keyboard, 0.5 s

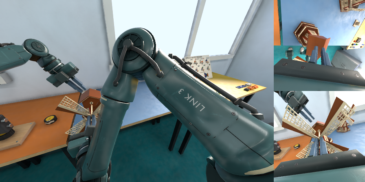R -185 284 265, -38 0 92, 92 0 38, 6. L -274 218 400, 46 86 20, 79 -50 34, 12. Base. Camera 450, 0 50 87, 100 0 0

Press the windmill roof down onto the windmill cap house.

R> a9 f5 w13 i1 x6 L> f24 e1
